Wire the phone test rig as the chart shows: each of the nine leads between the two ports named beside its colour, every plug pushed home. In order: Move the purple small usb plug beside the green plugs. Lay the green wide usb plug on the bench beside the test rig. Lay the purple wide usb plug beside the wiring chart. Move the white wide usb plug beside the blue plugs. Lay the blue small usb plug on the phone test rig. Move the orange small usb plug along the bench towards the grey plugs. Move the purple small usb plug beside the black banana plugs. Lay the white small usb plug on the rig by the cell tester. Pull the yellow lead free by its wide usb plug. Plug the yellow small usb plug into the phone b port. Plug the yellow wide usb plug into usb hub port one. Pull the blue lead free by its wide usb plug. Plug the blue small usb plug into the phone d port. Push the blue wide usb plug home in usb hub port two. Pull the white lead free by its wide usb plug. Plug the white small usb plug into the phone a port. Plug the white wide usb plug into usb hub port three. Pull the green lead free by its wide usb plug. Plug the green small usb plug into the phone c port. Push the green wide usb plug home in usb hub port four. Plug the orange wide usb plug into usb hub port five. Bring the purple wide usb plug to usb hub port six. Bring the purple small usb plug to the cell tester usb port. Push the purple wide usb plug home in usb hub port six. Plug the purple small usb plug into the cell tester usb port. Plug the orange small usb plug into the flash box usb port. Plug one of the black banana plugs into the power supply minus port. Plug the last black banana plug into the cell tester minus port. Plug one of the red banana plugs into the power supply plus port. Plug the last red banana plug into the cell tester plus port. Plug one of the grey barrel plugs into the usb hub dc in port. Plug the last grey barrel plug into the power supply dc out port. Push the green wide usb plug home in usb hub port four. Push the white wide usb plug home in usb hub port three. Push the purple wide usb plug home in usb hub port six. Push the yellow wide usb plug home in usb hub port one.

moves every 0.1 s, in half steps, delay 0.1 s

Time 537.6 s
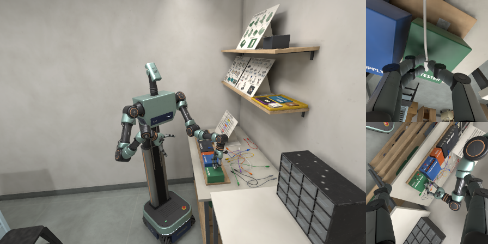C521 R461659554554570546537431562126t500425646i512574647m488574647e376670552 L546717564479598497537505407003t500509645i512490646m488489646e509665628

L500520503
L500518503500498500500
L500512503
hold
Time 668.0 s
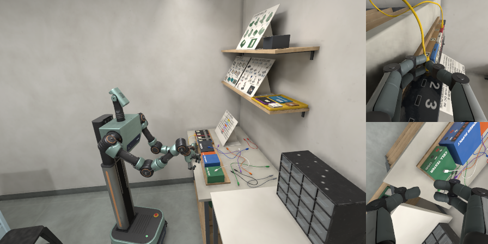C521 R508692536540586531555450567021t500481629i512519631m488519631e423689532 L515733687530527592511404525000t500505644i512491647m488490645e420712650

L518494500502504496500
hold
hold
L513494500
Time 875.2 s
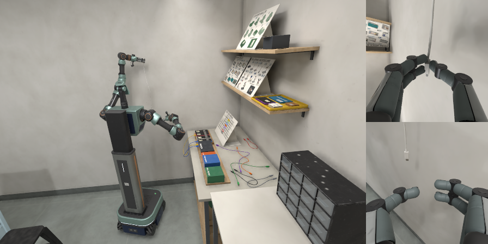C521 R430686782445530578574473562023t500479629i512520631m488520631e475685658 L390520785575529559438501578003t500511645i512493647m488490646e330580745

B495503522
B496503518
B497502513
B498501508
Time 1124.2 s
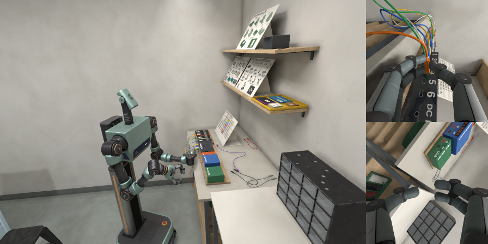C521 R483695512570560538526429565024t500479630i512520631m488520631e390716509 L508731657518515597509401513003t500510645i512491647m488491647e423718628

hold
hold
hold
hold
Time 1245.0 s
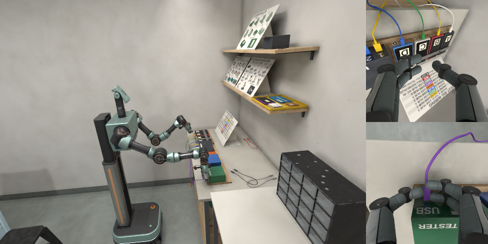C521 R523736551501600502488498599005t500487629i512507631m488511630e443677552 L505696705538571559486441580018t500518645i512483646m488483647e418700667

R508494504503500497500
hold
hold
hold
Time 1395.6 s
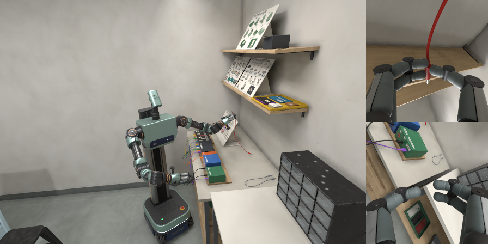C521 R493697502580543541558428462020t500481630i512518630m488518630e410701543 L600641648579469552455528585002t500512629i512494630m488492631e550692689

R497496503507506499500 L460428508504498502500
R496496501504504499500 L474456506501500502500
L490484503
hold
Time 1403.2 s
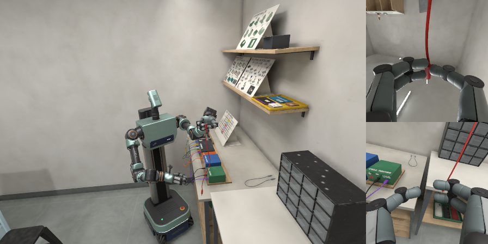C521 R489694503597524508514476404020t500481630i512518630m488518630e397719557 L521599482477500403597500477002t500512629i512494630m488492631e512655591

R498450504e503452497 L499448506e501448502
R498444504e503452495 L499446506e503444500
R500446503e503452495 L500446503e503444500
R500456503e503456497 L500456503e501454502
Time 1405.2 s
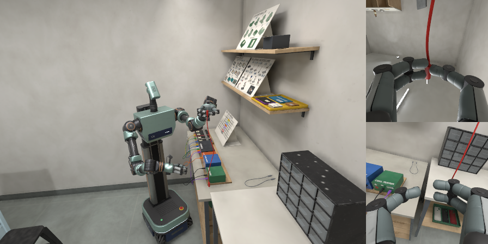C521 R491677504596524512518476405020t500481630i512518630m488518630e396702555 L524582485481500402598500481002t500512629i512494630m488492631e510638593

B491450557
B490443565
B489438572
B489434576
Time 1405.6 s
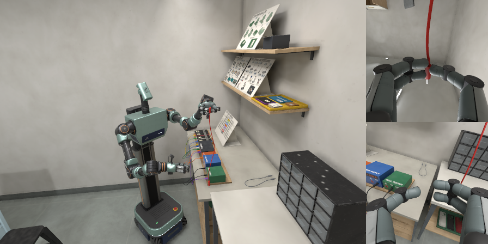C521 R494677509593524527533476409020t500481630i512518630m488518630e392702544 L529581495497500400600500497002t500512629i512494630m488492631e499638600

B488432579
B488431580
B488431579
B489432578
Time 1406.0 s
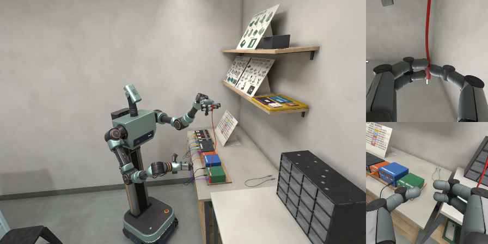C521 R498677517585524548553476418020t500481630i512518630m488518630e391702528 L535582511520500402598500520002t500512629i512494630m488492631e482638607

B490437572
B490442567
L502500506 B490448561
B491455553
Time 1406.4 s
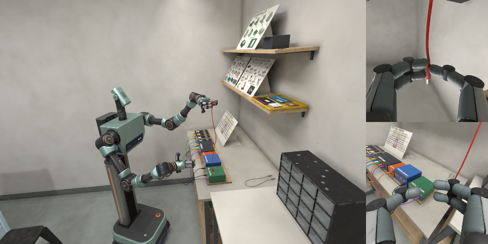C521 R500677524572524565569476431020t500481630i512518630m488518630e393701512 L537582526540500408592500540002t500512629i512494630m488492631e465638609

B493465541
B495474530
B496483520
B498493508
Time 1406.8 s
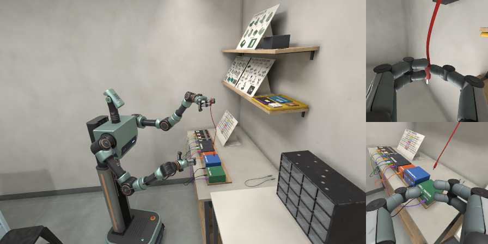C521 R500677529563524574577476441020t500481630i512518630m488518630e396702504 L537581536552500414586500552002t500512629i512494630m488492631e455638609

hold
hold
B500500500
hold
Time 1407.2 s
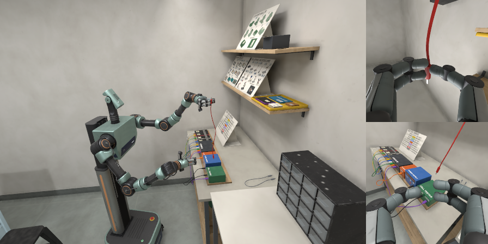C521 R500677530562524574578476442020t500481630i512518630m488518630e396702503 L537582538553500415585500553002t500512629i512494630m488492631e454638609

hold
hold
hold
hold
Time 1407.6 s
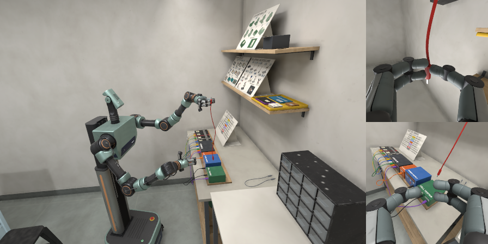C521 R500677530562524574578476442020t500481630i512518630m488518630e396702502 L537582538553500415585500553002t500512629i512494630m488492631e454638609

hold
hold
hold
hold
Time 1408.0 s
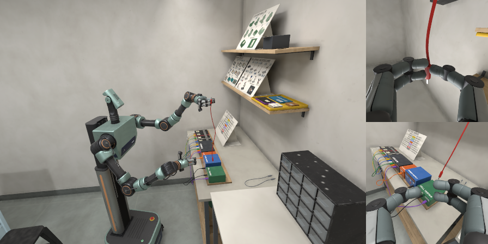C521 R500677530562524574578476442020t500481630i512518630m488518630e396702502 L537582538553500415585500553002t500512629i512494630m488492631e454638609

hold
hold
hold
hold
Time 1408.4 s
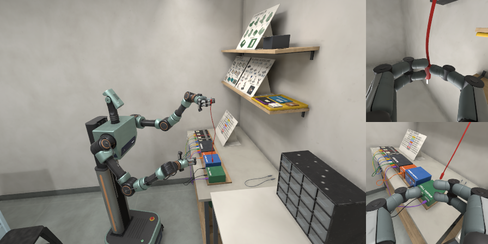C521 R500677530562524574578476442020t500481630i512518630m488518630e396702502 L537582538553500415585500553002t500512629i512494630m488492631e454638609

hold
R503500500t500499499i500501500 L497498503
R508502501503502500500 L498498504
R514504501506506501500t500499500 L501498507
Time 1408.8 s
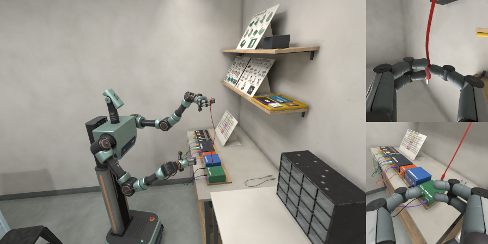C521 R501677530562524574578476442020t500481630i512518630m488518630e396701502 L537582538553500415585500553002t500512629i512494630m488492631e454638609

R520508502507508502500 L501498510
R525512502510508502500 L501498510
R531512503510508502500 L501498510500498500500
R533514502510510502500 L502498512
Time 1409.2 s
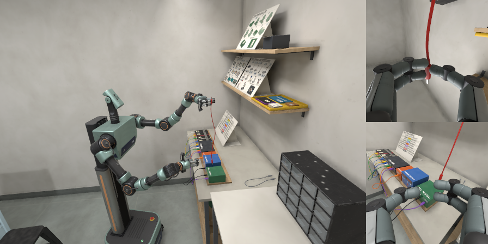C521 R505679530565521573576481437021t500480629i512519630m488518630e397701504 L538582539553500415585500553002t500512629i512494630m488492631e454638610

R534516500510512502500 L502498512
R531520503510512502500 L501498510
R531520503510510502500 L501496510500498500500
R531522503508510504500 L502496512
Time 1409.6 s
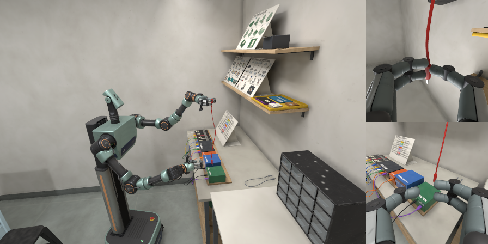C521 R513683530570517569571487431021t500480629i512519630m488518630e399701508 L539582541554500416584500554002t500512629i512494630m488492631e454638610

R529522504508512504500 L503496510
R529526507509512505500 L503498510
R528526505509512505500 L501498510
R525522505508510504500 L501498510499498498500
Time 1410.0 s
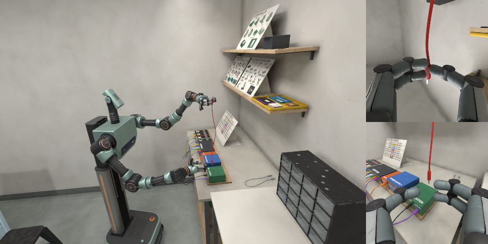C521 R520688530575515565566494425021t500480629i512519630m488518630e401701511 L540582543554500416584500554002t500512629i512494630m488492631e455637612

R519518505505508503500 L499498508
R514514504503506503500 L498498507
R508508504501504502500
R503504503 L497498503
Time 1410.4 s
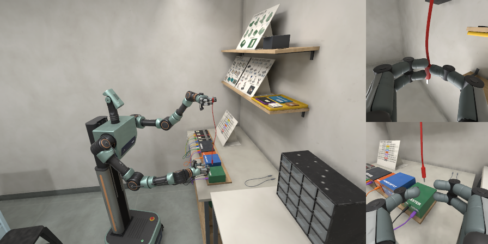C521 R525693531578514561562499421021t500480629i512519630m488518630e402700513 L541582544555500417583500555002t500512629i512494630m488492631e455638612

R498500501
hold
hold
hold
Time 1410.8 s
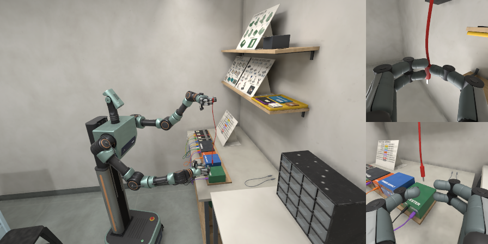C521 R525694531579514560561499421021t500480629i512519630m488518630e403700514 L541582545555500417583500555002t500512629i512494630m488492631e455638612

hold
L494496502
hold
hold
hold
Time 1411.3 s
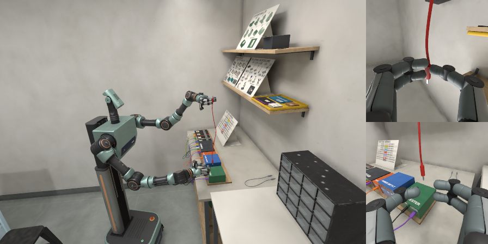C521 R525694531579514560561499421021t500480629i512519630m488518630e402700514 L541581545555500417583500555002t500512629i512494630m488492631e455638612

hold
R515488524497500500500
R531478547
R536476553496500498500
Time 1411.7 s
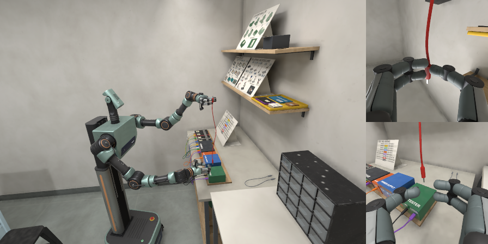C521 R527692534579515560561498421021t500480629i512519630m488518630e404699515 L541581544555500417583500555002t500512629i512494630m488492631e455638612

R533484546
R528492531497500500500
R525500524
R523502518
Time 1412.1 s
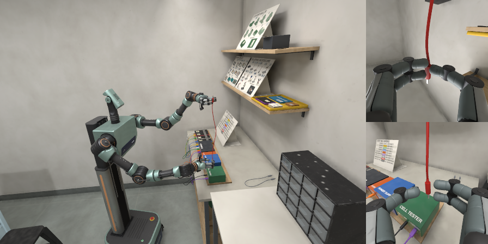C521 R535690543578516560561497421021t500480629i512519630m488518630e410694520 L541581545555500417583500555002t500512629i512494630m488492631e455638612

R520502517
R512500514
hold
hold
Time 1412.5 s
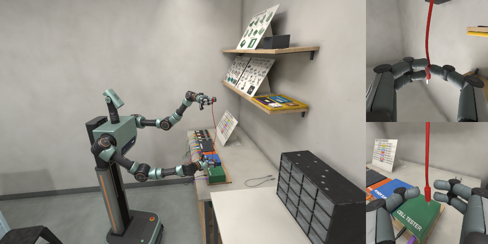C521 R539691546578516560561497421021t500480629i512519630m488518630e414690522 L541581545555500417583500555002t500512629i512494630m488492631e455638612

hold
hold
hold
R498498501503500497500t500505500i500495500m500495500
R500500503506500495500
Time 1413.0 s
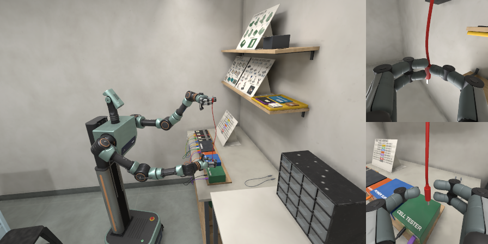C521 R539691546579515560561497421021t500480629i512518630m488518630e414690522 L541581545555500417583500555002t500512629i512494630m488492631e455638612

Rt500505500i500495500
R498498501t500504500i500495500m500495500
Ri500495500m500495500
Rt500503500i500495500m500495500
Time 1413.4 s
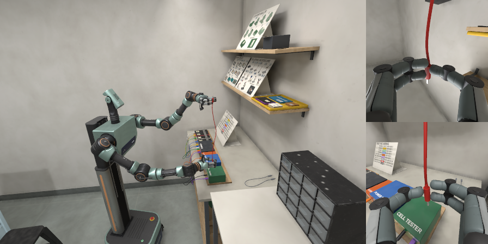C521 R539691546579512560561497421009t500486630i512512630m488512630e414690522 L541581545555500417583500555002t500512629i512494630m488492631e455638612

Rt500501500i500495500m500495500
Rt500500499i500499500m500499500
R496496501t500503498i500498499m500498499
Rt500505497i500497498m500497498
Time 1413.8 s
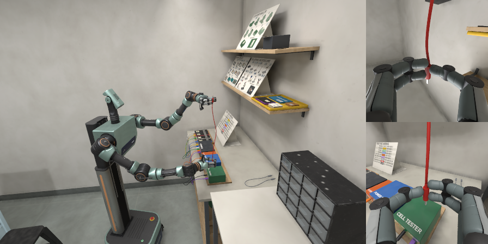C521 R539691546579512560561497421006t500486630i512509631m488509631e414690522 L541581545555500417583500555002t500512629i512494630m488492631e455638612

R496496501
Rt500504498
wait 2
Rt500506497i500495497m500494497
Rt500510494i500492495m500491495
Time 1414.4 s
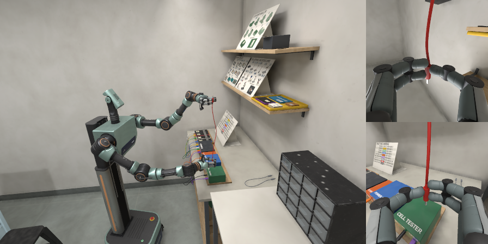C521 R539691546579512560561497421005t500487629i512509631m488509631e414690522 L541581545555500417583500555002t500512629i512494630m488492631e455638612

Rt500511493i500491494m500490494
Rt500511493i500491495
hold
hold
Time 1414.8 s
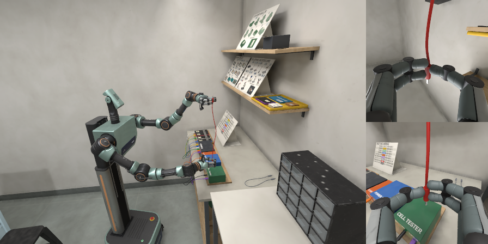C521 R539691546579512560561497421003t500488629i512508630m488509631e414690522 L541581545555500417583500555002t500512629i512494630m488492631e455638612

R486502496487494497500 L490540513506500513500
R474508491476486496500 L485582526512502527500
R470510489471484496500 L481602534514500533500
R470510489471484496500 L478602534513500534500
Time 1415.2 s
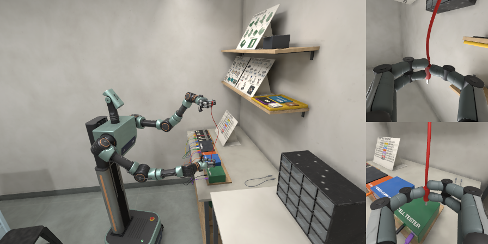C521 R537692545576516563564490424003t500488629i512508630m488509631e413690521 L539590547555508417583505555002t500512629i512494630m488492631e455643613

R470510489472484497500 L476598533513498534500
R470510489470482499500 L474598532513498534500
R470510489470482499500 L476598530513496534500
R470512489470482499500 L476600530514494535500
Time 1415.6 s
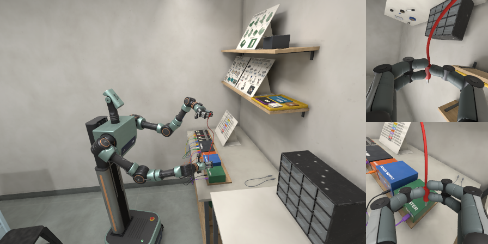C521 R531695543569529567572474436003t500488629i512508630m488508631e412691518 L535612554551528419579520557002t500512629i512494630m488492631e454655616

R470512489472482497500 L477596532513492534500
R469512487472482497500 L476600533513492534500
R470512489470482499500 L477598532513492534500
R469512487470482499500 L477600532513490534500
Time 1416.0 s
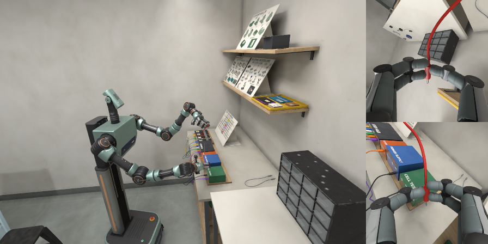C521 R524699540561542567579461453002t500488629i512507630m488508631e412691516 L530634561546547425569534564002t500512629i512494630m488492631e452665618

R470510486470482499500 L480600532513488534500
R470512486472482500500 L479598531513488531500
R470512486472482500500 L477600532512486529500
R470512486473482499500 L478600534512486529500
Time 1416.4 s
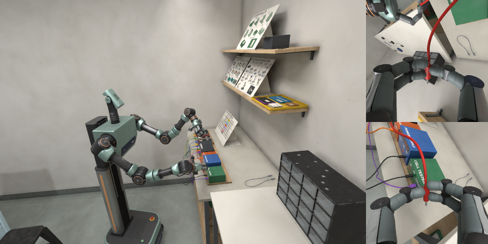C521 R518702537553556564584452473002t500488629i512507630m488508631e412691515 L526656568539564433554543572002t500512629i512494630m488492631e448674620

R469512484473482499500 L478600534512486529500
R469510484470480499500 L476602533512484529500
R469510484470480499500 L476600533513484528500
R470510486472480500500 L474596532513486525500
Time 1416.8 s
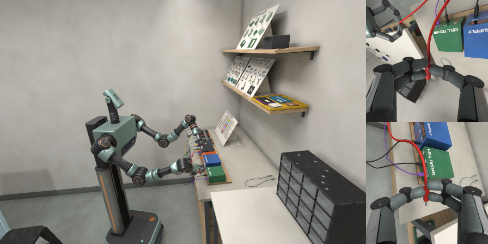C521 R512705533545568558585448495002t500488629i512507630m488508631e412691515 L522678575531576443536547581002t500512629i512494630m488492631e443684623

R470510483473480502500 L473596533512486524500
R470508483473482502500 L471596534512484524500
R470510483473482502500 L467594535513484525500
R470512483473480502500 L465594537514486523500
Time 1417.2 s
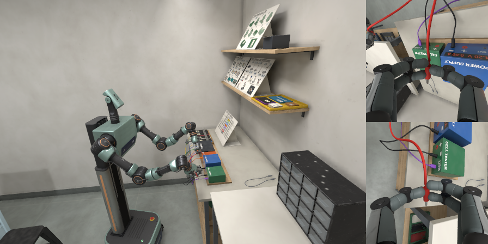C521 R506708529537579549584449518002t500488629i512507630m488508631e412691516 L516699582522585453518544588002t500512629i512494630m488492631e438691625

R469510482472480500500 L464594538515486521500
R468512480472480500500 L464592535514486520500
R468512480473480502500 L475582526510490515500
R469512479473480502500 L492570515505494509500
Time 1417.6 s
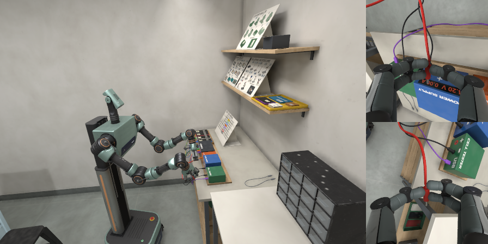C521 R500711525530588537580456540002t500488629i512507630m488508631e411693518 L509720590512592463502537593002t500512629i512494630m488492631e431698628

R468514480471480503500 L505562509
R469514482474482503500 L511550504
R478508487484490503500 L507530502502500499500
hold
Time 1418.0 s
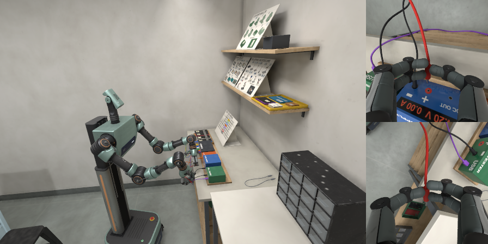C521 R493714521525594523574466558002t500488629i512507630m488508631e409695521 L509734592508593466498535594002t500512629i512494630m488492631e429700630

hold
hold
hold
hold
R498498501 L499496498
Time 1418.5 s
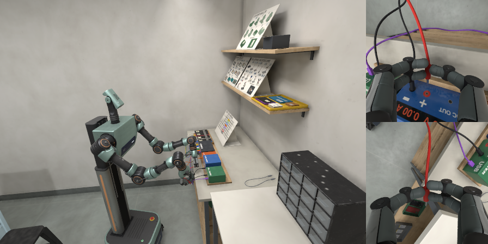C521 R492715520524595521574468560002t500488629i512507630m488508631e409695522 L509735592509594466498534594002t500512629i512494630m488492631e429700630

R500500500 L500496497
hold
hold
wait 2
L511498501498500501500
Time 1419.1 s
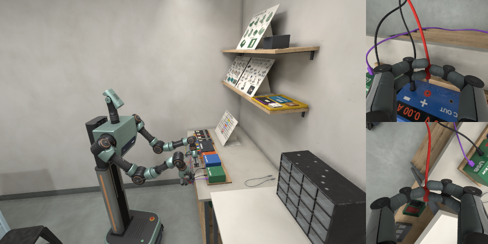C521 R493715520524595521574468560002t500488629i512507630m488508631e409695522 L510735592509594466498534594002t500512629i512494630m488492631e429700629

L525498502
L532498504
L528498503501498502500
L515498503
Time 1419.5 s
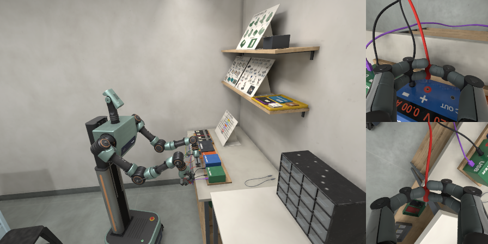C521 R493715520524595521574468560002t500488629i512507630m488508631e409695522 L514735592508594466498535594002t500512629i512494630m488492631e433697630

L504496502500500500500
hold
hold
hold
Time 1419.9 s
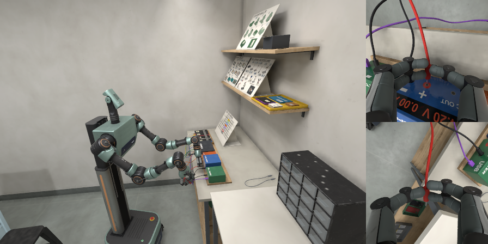C521 R493715520524595521574468560002t500488629i512507630m488508631e409695522 L516735593507594466497534594002t500512629i512494630m488492631e435695630

L500498497
L503498497
L504496499
L504498502
L503500500
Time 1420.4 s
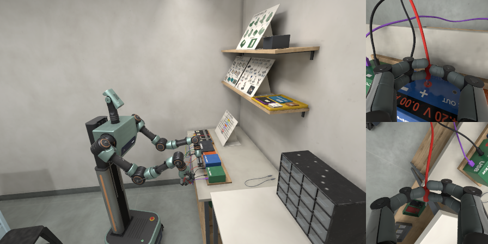C521 R493715520524595521574468560002t500488629i512507630m488508631e409695522 L517735592508594466497534594002t500512629i512494630m488492631e436694629

L503500500
L500496500
L501494502
L504496502t500490494i500507496m500510495
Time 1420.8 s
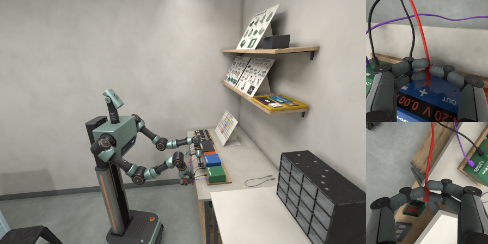C521 R493715520524595521574468560002t500488629i512507630m488508631e409695522 L518735593508594466497534594002t500512629i512494630m488492631e437693629

L508496501
L510496499t500489493i500508495m500511494
L511496501t500488493
hold
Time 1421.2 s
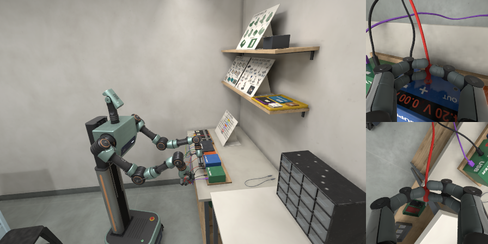C521 R492715520524595521574468560002t500488629i512507630m488508631e409695522 L519735593507594466497534594002t500513630i512494630m488492631e438692629

hold
hold
L508496501
L514494501
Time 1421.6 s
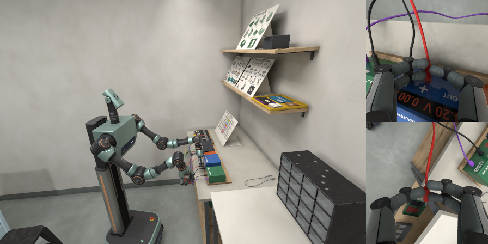C521 R492715520524595521574468560002t500488629i512507630m488508631e409695522 L520735593507594466497534594002t500512630i512494630m488492631e439691629

L517496502
L517498502
hold
L511496501
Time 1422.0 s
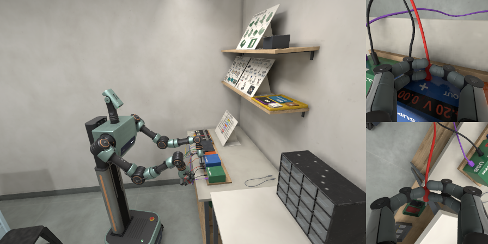C521 R492715520524595521574468560002t500488629i512507630m488508631e409695521 L522735593507594466497534594002t500512630i512494630m488492631e440689629

hold
hold
L500496500
L493498501
L492498499
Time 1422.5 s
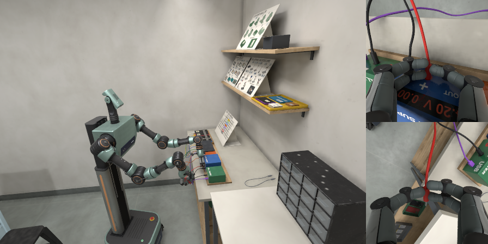C521 R492715520524595521574468560002t500488629i512507630m488508631e409695521 L522735593507594466497534594002t500513630i512494630m488492631e440689629

Lt500489493i500508496m500510494
Lt500491495i500506497m500509496
R496496501
Lt500490494i500507496m500510495
